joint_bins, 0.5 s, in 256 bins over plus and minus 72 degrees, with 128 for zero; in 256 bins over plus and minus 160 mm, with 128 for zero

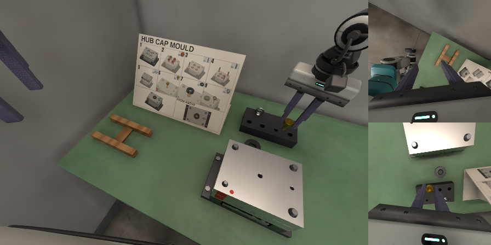R joints 105 50 -106 95 -82 85 -103, 493 -276 154, 1 -1 -100, 55 84 0, 26. L joints 148 69 -117 116 120 -107 -27, 330 329 330, 0 0 -100, 96 28 0, 77. Torso joints 362. Base. Head 7 50. Camera 146 8 526, 63 7 -77, 12 -99 0

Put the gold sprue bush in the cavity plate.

136 133 132 170 132 130 133 1 128 128 128 128 128 128 128 153 128 128 128 128 128 128
